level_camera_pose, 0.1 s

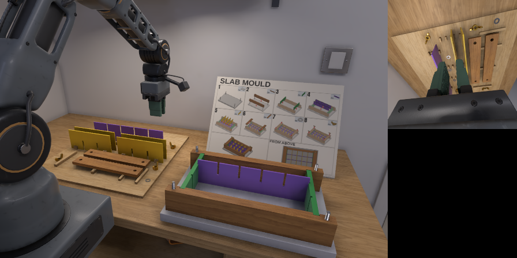R -115 281 805, 0 100 0, -30 0 -95, 16. Base. Camera 463, 0 39 92, 100 -1 0
R471570451500600500470500405016 B500500500

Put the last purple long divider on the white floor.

R461573460500600500470500405016
